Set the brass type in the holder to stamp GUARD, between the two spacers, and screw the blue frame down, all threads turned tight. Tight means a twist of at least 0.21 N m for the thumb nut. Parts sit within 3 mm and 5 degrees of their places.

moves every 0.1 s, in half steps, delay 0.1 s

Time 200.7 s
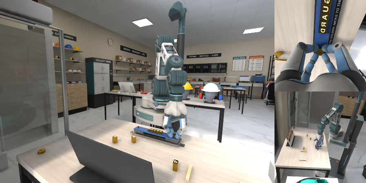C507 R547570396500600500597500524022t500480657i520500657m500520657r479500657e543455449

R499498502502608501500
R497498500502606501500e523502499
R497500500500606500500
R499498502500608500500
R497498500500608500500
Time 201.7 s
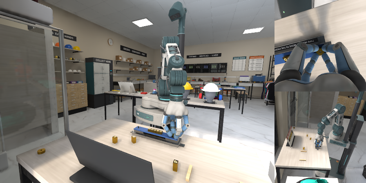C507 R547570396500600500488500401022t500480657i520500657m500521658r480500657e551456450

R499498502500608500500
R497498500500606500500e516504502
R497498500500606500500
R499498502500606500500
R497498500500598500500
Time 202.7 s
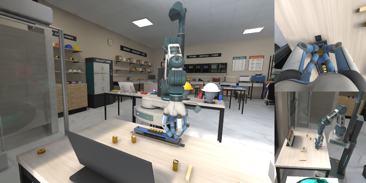C507 R547570396501600500400501498023t500479658i521500657m500521658r479500657e555457450

Rt500502499i497500499m500497499r503500499
Rt500499500i501500500m500501500r499500500
Rt500497500i503500500m500503500r496500500
Rt500496500i504500500m500504500r496500500
hold
Rm500503500
Rr499500500
R500500500500496500500r499500500
R500500500500484500500
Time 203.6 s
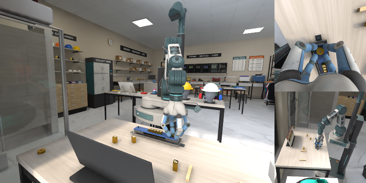C507 R547569396500600500400500498032t500474658i526500658m500526658r475500657e555457450

R500500500500462500500
R498500499500430500500
R497500500500402500500
R499500502500390500500
R500500500500388500500
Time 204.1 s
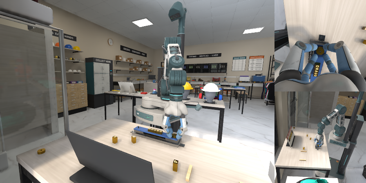C507 R547570397500600501417500443033t500474658i526500658m500526658r474500657e553457450

R500498500500388500500e496498499
R500500500500386500500
R502500501500386500500
R500500500500388500500
R497500500500388500500
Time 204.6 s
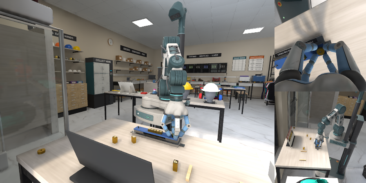C507 R547570396500600500505500400033t500474658i526500658m500526658r474500657e551456450

R500500500500388500500
R500500500500386500500
R500500500500386500500e488500499
R500498500500388500500
R500498500500388500500
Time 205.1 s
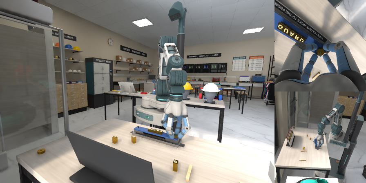C507 R547570396500600500588500453033t500474658i526500658m500526658r474500657e547456450

R499500502500388500500
R499502502500388500500
R500500500500388500500
R500498500500386500500e484500498
R500500500500386500500
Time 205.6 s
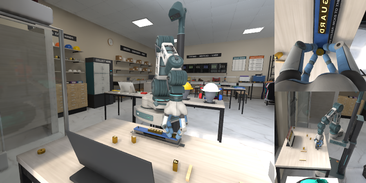C507 R547570397500600500591500541033t500474658i526500658m500526658r474500657e542455449

R500500500500388500500
R500500500500388500500
R500500500498398499500
R500500500498438499500
R499500502500478500500
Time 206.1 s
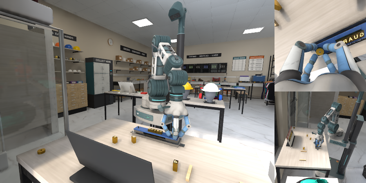C507 R547570396500600500515500599033t500474658i526500658m500526658r474500657e537455448

hold
hold
Rt500502500i499500500m500498500r501500500
Rt500505500i495500500m500494500r505500500
Rt500505500
Rt500501500i495500500m500494500r505500500
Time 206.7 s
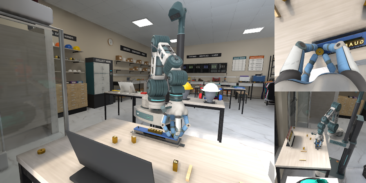C507 R547570397500600500505500600029t500476658i524500658m500524658r475500657e536455448

Ri495500500m500494500r499500500
R500500500t500506497i493500497m500493497r507500497
Rt500515493i482500490m500482490r519500490
Rt500518491i477500487m500477486r524500487
hold
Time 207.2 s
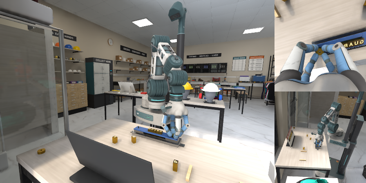C507 R547570396500600500505500600021t500479657i519500657m500519658r479500657e536455448

R500500500500526500500t500516493i479500488
R500500500500568500500t500516493i477500487m500477486r523500488
R500506500501598498500t500508496i487500492m500486492r514500493
R500506500501608498500t500509496i486500492m500485491r515500492
R500506500500608500500t500509495i485500491m500484490r516500491
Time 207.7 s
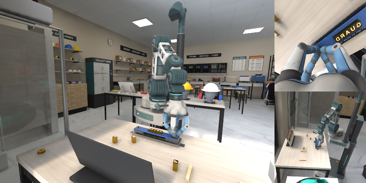C507 R547569396501600500552500585009t500485654i513500654m500513654r485500654e537455449

R498506499502608501500t500510495i484500490m500483490r517500490e528502498
R498506499503608500500t500511494i483500489m500482489r518500489
R497506500503610500500i482500489m500481488r519500489
R497506500500608500500t500512493i481500488m500480487r520500488
R497506500502608501500t500513493i480500487m500479486r521500487
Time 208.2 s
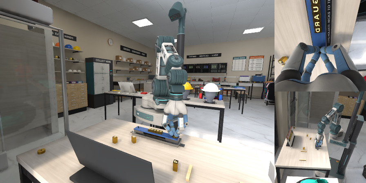C507 R547569396500600500600500506009t500485654i513500654m500513655r485500654e543455450

R497506500502610501500i479500486m500478485r522500486
R497506500501610498500t500514492i478500485m500477485r523500485
R496506502501610498500t500515492i477500485m500476484r524500485
R496506502501608498500e521502495
R496506502502608501500
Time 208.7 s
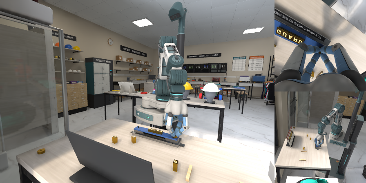C507 R547569396500600500561500421009t500485654i513500654m500513655r485500654e547456450

R496506502502610501500
R496506502501610498500
R495506504501610498500
R495506504500608500500
R497506505500608500500
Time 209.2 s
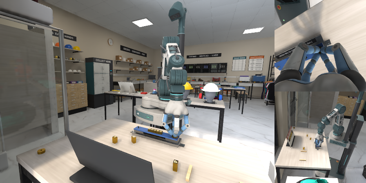C507 R547569396500600500461500408009t500485655i513500654m500513655r485500654e552456450

R497506505500610500500
R498506503501610498500
R498506503500610500500
R498506503500610500500
R498506503500586500500
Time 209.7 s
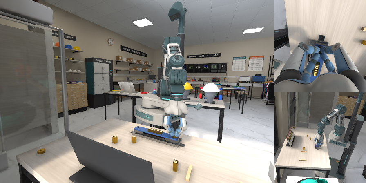C507 R547569396500600500405500469010t500485655i514500655m500514655r485500654e554456450

R498508503500544500500
hold
R499506502502506501500
hold
hold
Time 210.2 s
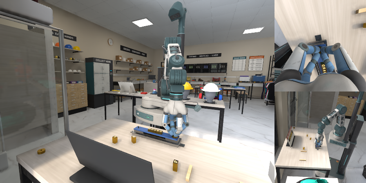C507 R547569396500600500400500496009t500485654i514500655m500513654r486500654e555457451

Rm500477484r523500485
Rt500507496i487500491m500486491r513500492
Rt500494500i504500499m500504499r497500499
Rt500486503i515500503m500515503r486500503
R499506502t500484504i517500504m500518504r483500504
Rt500486504i517500504m500516504r484500504
Rt500496501i507500502m500506502r494500502
Ri501500500m500501500
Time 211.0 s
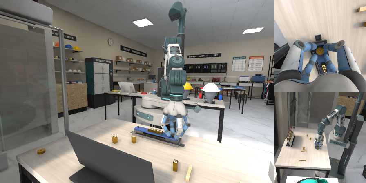C507 R547570396500600500400500498040t500470658i529500657m500529657r471500657e555457450

Rr501500500
Rt500501500
Ri499500500
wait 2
R497488500
R490474500500498500500
R463466496500492500500
R433466492500484500500e482498505
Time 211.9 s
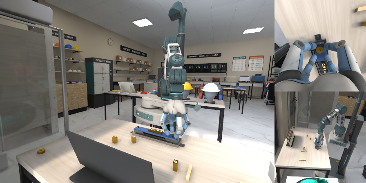C507 R546567396500600500400500497041t500470658i530500658m500530657r470500658e555456452

R399478488501472498500e465502487
R377492487500462500500e447504470
R366500486500456500500
R367500485500454500500
R368500486500454500500
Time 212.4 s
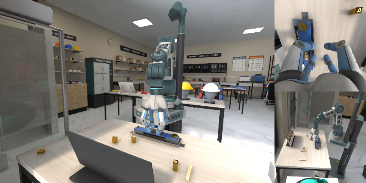C507 R520562393501600500404501471041t500470658i530500658m500530657r470500658e544456448

R368500486499454502500
R368500486499454502500
R368500486500454503500
R367500485500454503500
R367500485500454500500
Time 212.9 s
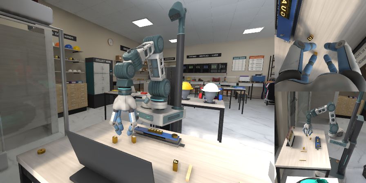C507 R485562389500600500424501435041t500470658i530500658m500530657r470500658e522459438

R368500486500454500500
R368502486499454502500
R368502486499454502500e410538476
R368500486499454502500
R368500486499454502500
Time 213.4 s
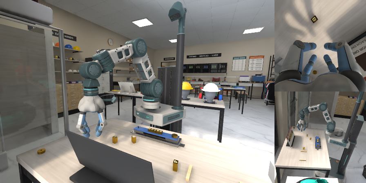C507 R450562385501600501458501409041t500470658i530500658m500530657r470500658e497467430

R367500485497454500500
R367502485497454500500
R371506485499456502500
R390518486499456502500
R412532490499458502500
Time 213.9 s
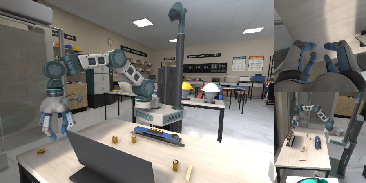C507 R416563381501600501498501400041t500470658i530500658m500530657r470500658e470483426

R444534493499466502500
R472528495498478503500
R491514496498488503500
hold
R498500499
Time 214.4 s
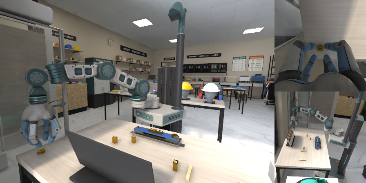C507 R403570380500600501524501403041t500470658i530500658m500530657r470500658e458496425

hold
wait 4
R498506499
R498516496
R496530495
R496538495498500499500
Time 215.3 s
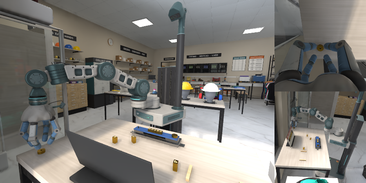C507 R402572379500600500524500403041t500470658i530500658m500530657r470500658e458497425

R497534498
R497522500
R499510502
hold
hold
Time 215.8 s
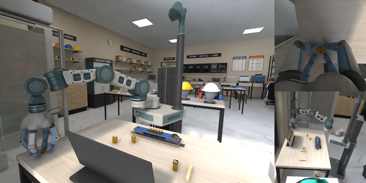C507 R402578379500600500524500403040t500470658i530500658m500530657r470500658e456501424

Rt500506500i495500500m500495500r505500500
hold
Rt500506500i495500500m500495500r505500500
Rt500506500i495500500m500495500r506500500
Rt500506500i495500500m500495500r505500500
Rt500506500i495500500m500495500r506500500
